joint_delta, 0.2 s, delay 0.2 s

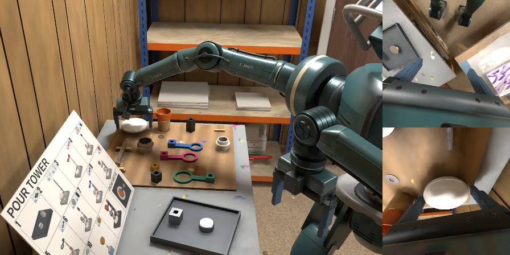R joints -67 112 3 39 -48 58 -102, 293 -796 33, -16 -27 -95, 86 -51 0, 110. L joints 97 18 -82 110 -80 97 -87, 352 7 198, 0 0 -100, 0 100 0, 110. Torso joints 399. Base. Camera 916 382 754, -53 -70 -49, -80 60 1

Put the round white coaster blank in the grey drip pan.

R498500501500501499500460 L499500499500499499500500 B500500500
